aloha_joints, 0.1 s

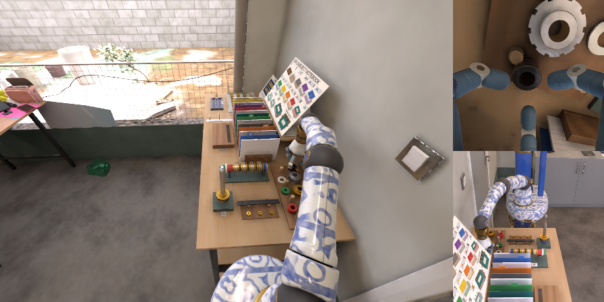R joints 26 64 11 45 -11 73 -97, 647 -231 56, -2 1 -100, 19 98 1, 43, tips 0 -30 132, 26 15 132, -26 15 133. Torso joints 504. Base. Camera 23 146 734, 73 -4 -68, -5 -100 0
[0.449, 1.124, 0.197, 0.787, -0.185, 1.265, -1.685, 0.31, 0.000, -0.030, 0.132, 0.026, 0.015, 0.132, -0.026, 0.015, 0.133, 0.504, 0.000, 0.000, 0.000]

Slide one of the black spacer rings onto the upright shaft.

[0.449, 1.131, 0.187, 0.814, -0.184, 1.220, -1.649, 0.31, 0.000, -0.030, 0.132, 0.025, 0.015, 0.132, -0.025, 0.015, 0.132, 0.504, 0.000, 0.000, 0.000]
